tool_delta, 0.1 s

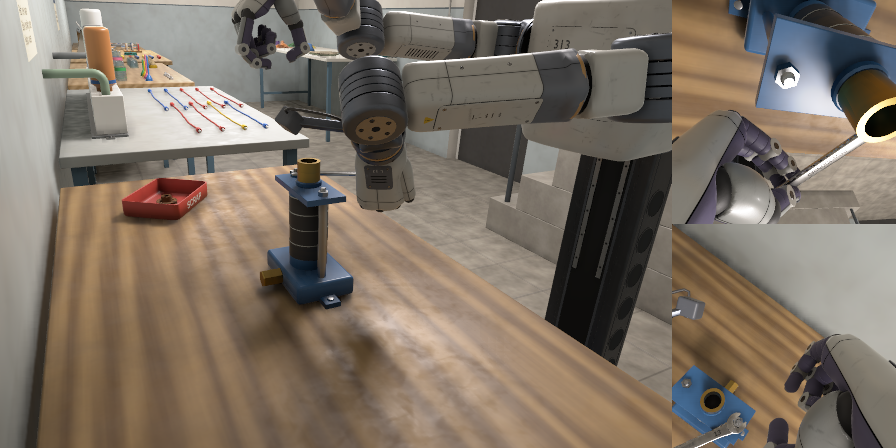R -77 66 737, 29 96 -5, -80 21 -57, 14, tips 17 26 107, 17 67 108, 6 43 74, -10 41 66, -22 39 59. L 71 212 714, 21 15 97, -5 -99 16, 0, tips 14 -39 123, 24 -51 125, 6 -52 125, -10 -43 56, -22 -42 50. Base. Camera 1136, 1 38 92, 100 -3 0

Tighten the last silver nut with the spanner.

R501500500500500500499t500500500i500500500m500500500r500500500l501500500 L499500502499509499500t506464480i495520490m499517489r500501500l500500500 B500500500
